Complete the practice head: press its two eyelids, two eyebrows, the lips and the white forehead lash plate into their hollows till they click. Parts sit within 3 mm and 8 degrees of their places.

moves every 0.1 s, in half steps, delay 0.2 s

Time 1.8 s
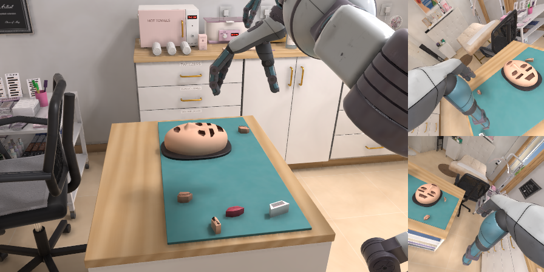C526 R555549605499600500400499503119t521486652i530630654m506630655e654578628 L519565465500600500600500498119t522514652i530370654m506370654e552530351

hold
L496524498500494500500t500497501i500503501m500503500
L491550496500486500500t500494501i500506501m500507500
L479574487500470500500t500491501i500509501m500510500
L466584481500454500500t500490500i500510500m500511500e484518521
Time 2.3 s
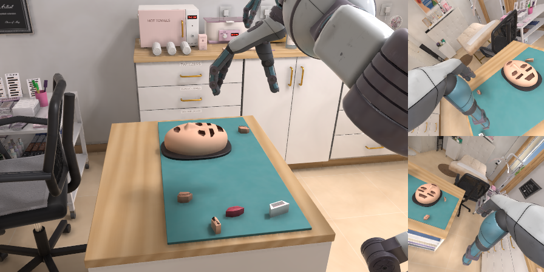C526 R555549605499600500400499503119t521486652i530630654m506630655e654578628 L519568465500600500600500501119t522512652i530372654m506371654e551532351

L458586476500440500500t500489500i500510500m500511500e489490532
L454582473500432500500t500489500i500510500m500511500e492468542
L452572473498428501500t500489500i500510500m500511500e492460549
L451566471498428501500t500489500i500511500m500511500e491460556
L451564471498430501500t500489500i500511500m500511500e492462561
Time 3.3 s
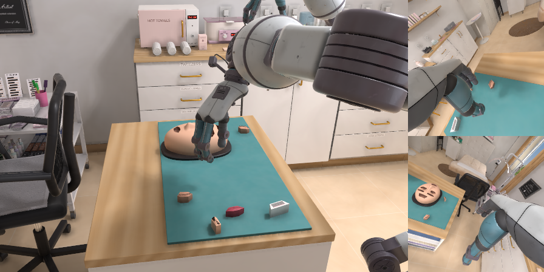C526 R555549605499600500400499503119t521486652i530630654m506630655e654578628 L497605452500600501545499589054t522480653i530405655m506405654e545526374

L463550480498448501500t500502500i500502500m500501500e485518541
L471546482500458500500t500498499i500504499m500502499e484530528
L479540487500468500500t499500500i500502500m500502500e489518525
L483532491500478500500t500496500i500501500e495502526
L491524496498488501500t500500501m500499500e498498520
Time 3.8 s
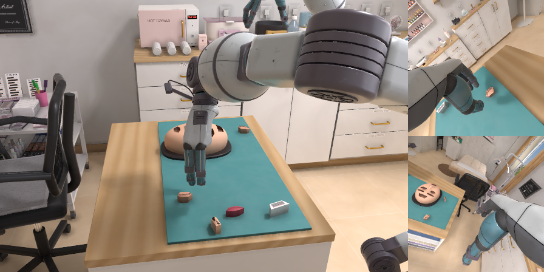C526 R555549605499600500400499503119t521486652i530630654m506630655e654578628 L487618447500600500498500600039t522474653i530415654m506413654e541530383

L496518498498494501500t500495499i500503499m500502499e497504511
L499510498t500499500i501500500m500501500e499502503
Lt500497500i500501500m500500501
Lt500494499i500503499m500501500
Lt500499500i500499500m500499500
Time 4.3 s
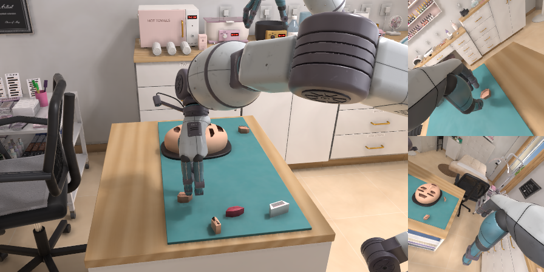C526 R555549605499600500400499503119t521486652i530630654m506630655e654578628 L485623446500600500490500599034t522470653i530416654m506415654e541530386

hold
Lm500499500
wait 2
L497502499
L495504499500498500500
L492506498
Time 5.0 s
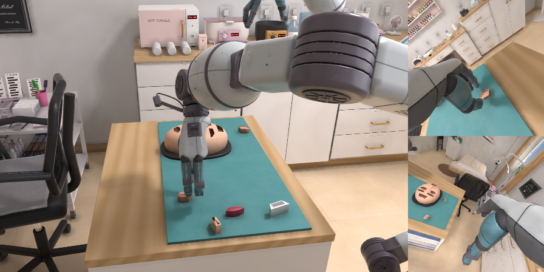C526 R555549605499600500400499503119t521486652i530630654m506630655e654578628 L485623446500600500490500599034t521469653i530415654m506414654e541530386

L490508499500498500500
L490508499500498500500
L489506497
L489506497500498500500
L491506496
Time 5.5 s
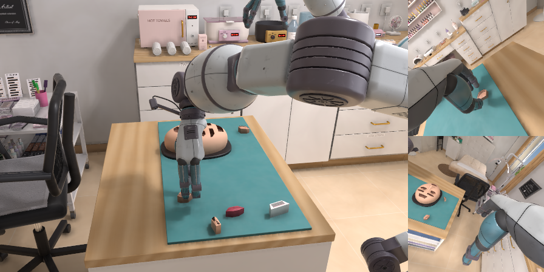C526 R555549605499600500400499503119t521486652i530630654m506630655e654578628 L483625445500600500488500599034t521469653i530415654m506414654e540532387

L492506498500498500500
L490506499
L490508499501498502500
L492510498
L496510498
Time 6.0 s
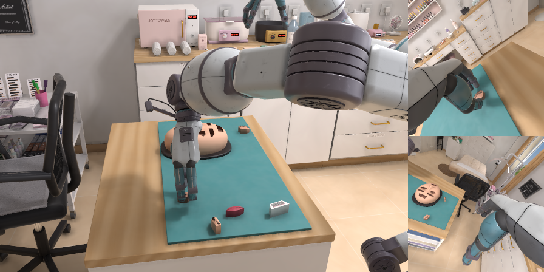C526 R555549605499600500400499503119t521486652i530630654m506630655e654578628 L480627445500600500487500599034t521469653i530415654m506414654e540534388

L500512500
L500512500
L500512500
L500510500
L500512500
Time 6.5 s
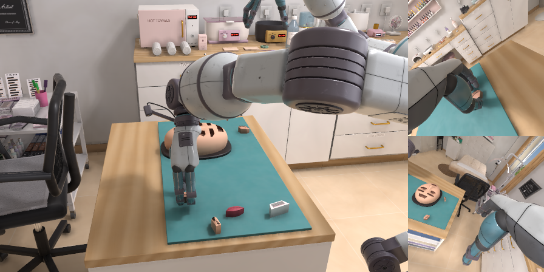C526 R555549605499600500400499503119t521486652i530630654m506630655e654578628 L480630445500600500486500599034t521469653i530415654m506414654e539535388

L500512500
L500512500
L500500500
Lt500501500
hold
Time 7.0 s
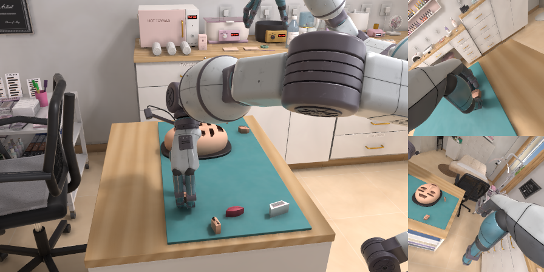C526 R555549605499600500400499503119t521486652i530630654m506630655e654578628 L480631445499600500486500599034t521469653i530415654m506414654e539537388

hold
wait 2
L499494503499500498500
L499490503t500496500i500504500m500504500
L499492503
Lt500496500i500504500m500504500
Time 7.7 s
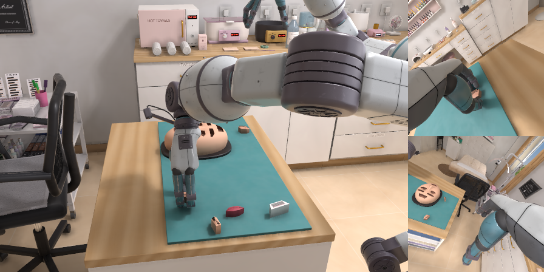C526 R555549605499600500400499503119t521486652i530630654m506630655e654578628 L480630445500600500486500599034t521469653i530416654m506415654e539536389

Lt500496500i500504500m500504500
Li500504500m500504500
Lt500497500i500505500m500504500
Lt500497500i500505500m500505500
Lt500496500i500505500
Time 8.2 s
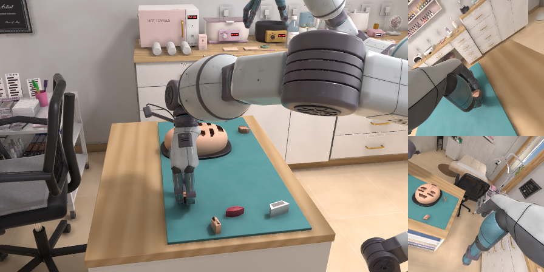C526 R555549605499600500400499503119t521486652i530630654m506630655e654578628 L480630445500600500486500599021t522463653i530422655m506422654e539536389

Lt499500500i500501500m499500500
Lt500495499i500503499m500500499
Lt501490497i499506497m500502498
L499496503t501487496i499508497m500504498
L504482514500508500500
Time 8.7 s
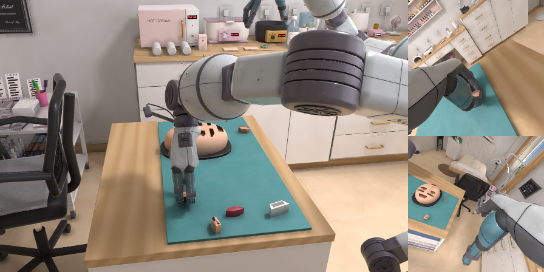C526 R555549605499600500400499503119t521486652i530630654m506630655e654578628 L480630445500600500486500599018t521462653i530424655m506423654e539536389

L506464529500520500500i500509498
L510450557500538500500
L514444582500554500500m501504499e511456531
L519448603500566500500e514448540
L519452607501572502500e514452536
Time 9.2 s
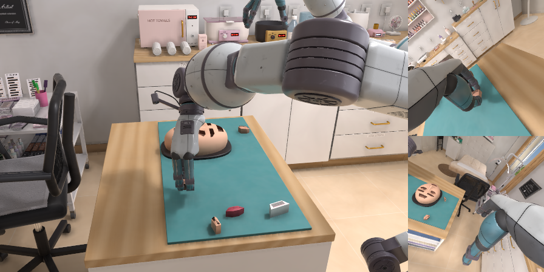C526 R555549605500600500400500503119t521486652i530630654m506630655e654578628 L481621456500600500511500599017t521461653i530425655m505424654e540530393

L520456609503574501500e512464528
L520460609502574499500
L518464610502574499500e499502514
L518466610503574501500e497508506
L517472604503570501500e500502507
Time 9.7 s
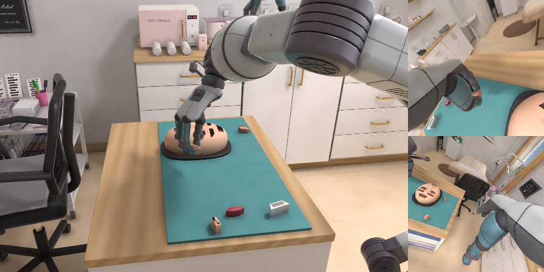C526 R555549605499600500400499503119t521486652i530630654m506630655e654578628 L486610483501600499568500573017t521462653i530425655m506424654e543522401

L517476597504564502500e502496511
L514484582503554501500e500500512
L511490566503546501500e499502510
L506498550503536501500e499504505
L505504536504526500500
